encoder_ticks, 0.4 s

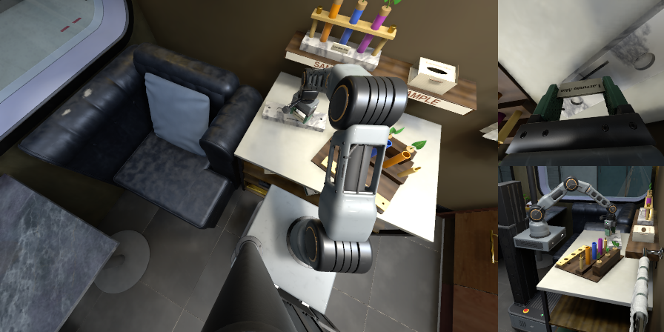R joints -25 47 83 -2 52 -134, 542 221 77, -1 -4 -100, 33 94 -4, 67. Torso joints 499. Base. Camera -10 193 701, 33 17 -93, 47 -88 0
1761,2582,2988,2021,2642,525,67,499,0,0,2048

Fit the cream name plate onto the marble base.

1742,2608,2954,2009,2642,354,63,499,0,0,2048
